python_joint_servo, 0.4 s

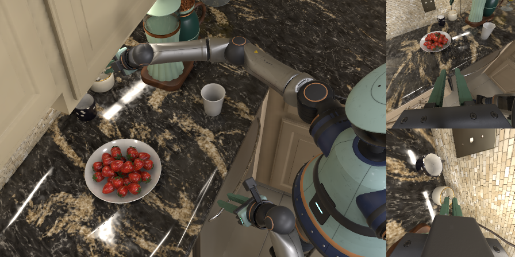R joints 78 72 -77 58 51 -54 -28, 528 -737 1085, 44 -60 -67, 22 -65 73, 7. L joints 72 23 -68 124 -117 66 25, 361 -104 1133, 24 -73 -64, -95 -31 0, 22. Torso joints 430. Camera 664 500 2330, -20 -57 -80, -94 35 -2
right.servo_j([1.369, 1.263, -1.344, 1.005, 0.896, -0.943, -0.484])
right.gripper.move(0.007)
left.servo_j([1.253, 0.394, -1.182, 2.156, -2.039, 1.147, 0.441])
left.gripper.move(0.022)
torso.move(0.430)

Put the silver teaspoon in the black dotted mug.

right.servo_j([1.383, 1.272, -1.336, 1.030, 0.890, -0.969, -0.484])
right.gripper.move(0.000)
